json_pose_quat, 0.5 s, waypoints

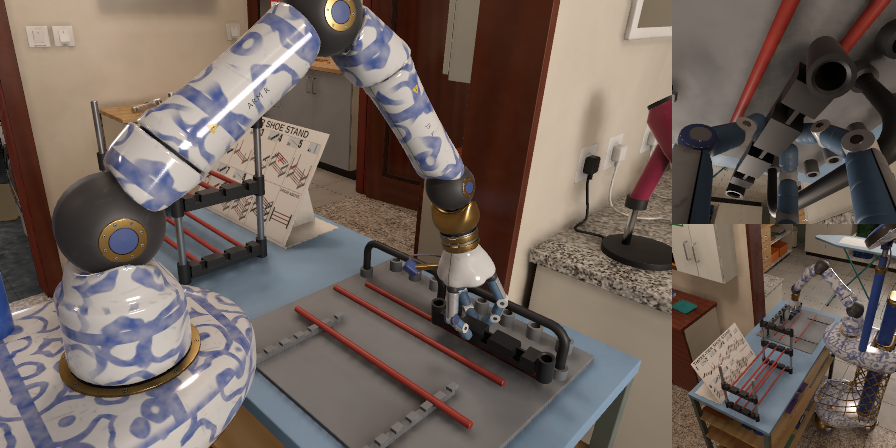R 574 -155 867, 18 -21 -96, 98 1 18, 23, tips 0 -26 147, 12 12 143, -11 12 143. Base. Camera -104 -541 1366, 62 68 -40, 75 -67 2
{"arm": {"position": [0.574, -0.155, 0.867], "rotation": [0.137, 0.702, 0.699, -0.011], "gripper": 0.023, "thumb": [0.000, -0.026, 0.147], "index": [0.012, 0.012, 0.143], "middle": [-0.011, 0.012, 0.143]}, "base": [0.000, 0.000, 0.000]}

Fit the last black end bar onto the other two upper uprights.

{"arm": {"position": [0.577, -0.146, 1.068], "rotation": [0.127, 0.663, 0.738, -0.008], "gripper": 0.008, "thumb": [0.000, -0.007, 0.139], "index": [0.005, 0.002, 0.138], "middle": [-0.004, 0.000, 0.137]}}
